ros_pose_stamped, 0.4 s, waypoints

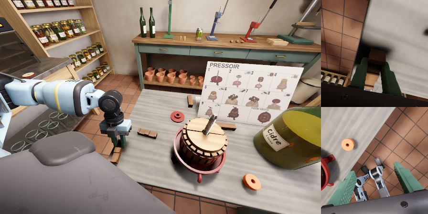R 379 -277 225, 0 0 -100, -35 -94 0, 71. L 312 308 27, -30 -15 -94, 44 -90 0, 25. Base. Head 30 45. Camera 215 41 483, 61 35 -71, 50 -87 0
right_pose: {position: {x: 0.3786, y: -0.2774, z: 0.2254}, orientation: {x: -0.984, y: 0.177, z: 0.001, w: 0.002}}
right_gripper: {position: 0.0708}
left_pose: {position: {x: 0.3123, y: 0.3080, z: 0.0270}, orientation: {x: 0.960, y: 0.220, z: -0.166, w: 0.038}}
left_gripper: {position: 0.0248}
base: {forward: 0.0000, left: 0.0000, turn_left: 0.000}
head: {pan: 0.525, tilt: 0.786}

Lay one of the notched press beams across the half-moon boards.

right_pose: {position: {x: 0.3784, y: -0.2775, z: 0.2255}, orientation: {x: -0.984, y: 0.178, z: 0.000, w: 0.001}}
left_pose: {position: {x: 0.3251, y: 0.2869, z: 0.1292}, orientation: {x: 0.962, y: 0.214, z: -0.165, w: 0.038}}
left_gripper: {position: 0.0000}
base: {forward: 0.0000, left: -0.0002, turn_left: 0.000}
